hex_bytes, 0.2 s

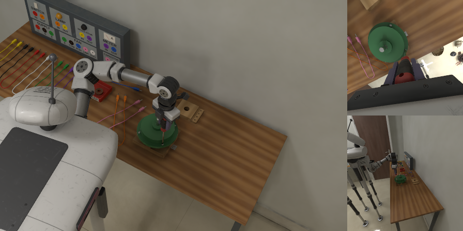R 72 1352 1031, 0 100 1, 69 0 -72, 33. Base. Camera 1569, 6 78 62, 100 -8 0

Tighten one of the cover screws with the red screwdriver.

800800800800800800FD3800800800
